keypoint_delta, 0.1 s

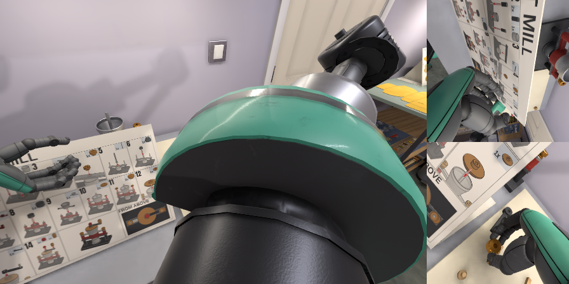R -63 516 406, -1 100 1, -73 -1 69, 20, tips 14 29 124, 24 64 126, 6 63 125, -10 43 56, -22 42 51. L -301 281 303, 53 17 83, 4 -98 18, 30, tips 15 -24 124, 21 -69 126, 4 -69 125, -12 -70 122, -28 -72 109. Base. Head -73 38. Camera 564, 3 62 78, 100 -4 0

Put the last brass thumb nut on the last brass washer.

R500500500489500510511500489t502514496i498491497m500495498r500500500l500500500 L500500500500496501500504499t500500500i500501500m500500500l500500500
